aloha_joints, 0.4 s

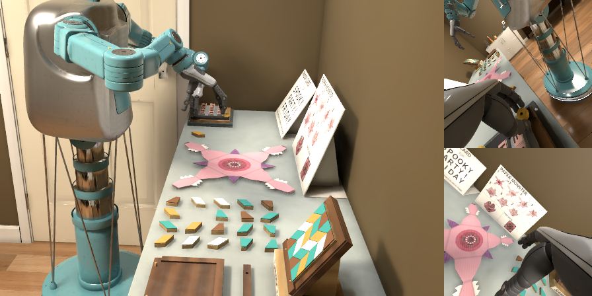R joints 88 54 -84 137 50 -88 82, 419 -182 257, 0 0 -100, 100 0 0, 96, tips 15 -12 123, 21 106 124, 4 106 125. L joints 9 65 -20 90 102 -74 -91, 339 392 53, 0 1 -100, 0 100 1, 26, tips 16 -25 125, 24 -67 126, 7 -65 125. Torso joints 362. Base. Camera 534 -1653 733, -3 92 -38, 100 5 3
[0.149, 1.137, -0.342, 1.579, 1.784, -1.286, -1.591, 0.27, 0.016, -0.025, 0.125, 0.024, -0.067, 0.126, 0.007, -0.065, 0.125, 1.531, 0.947, -1.470, 2.388, 0.880, -1.532, 1.432, 1.00, 0.015, -0.012, 0.123, 0.021, 0.106, 0.124, 0.004, 0.106, 0.125, 0.362, 0.000, 0.000, 0.000]

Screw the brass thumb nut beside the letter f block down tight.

[-0.355, 1.403, -0.173, 1.858, 1.769, -0.523, -0.892, 0.31, 0.015, -0.024, 0.125, 0.024, -0.069, 0.126, 0.007, -0.069, 0.125, 1.529, 0.946, -1.471, 2.387, 0.878, -1.532, 1.432, 1.00, 0.015, -0.012, 0.123, 0.021, 0.106, 0.124, 0.004, 0.106, 0.125, 0.362, 0.000, 0.000, 0.000]
